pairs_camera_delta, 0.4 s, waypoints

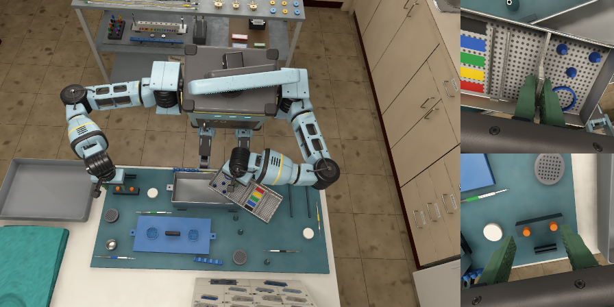R -453 132 1261, -6 48 88, -100 -3 -5, 58. L 22 121 1311, -6 48 88, -84 -50 21, 8. Base. Camera 1358, 5 -48 -88

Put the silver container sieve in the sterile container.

R: position x=+0 y=+0 z=+0 rotation rx=+0.0 ry=+0.0 rz=+0.0 | L: position x=-121 y=-12 z=+2 rotation rx=+1.5 ry=-13.6 rz=-24.3 grip=-8 | base forward=+0 left=+0 turn_left=+0.0
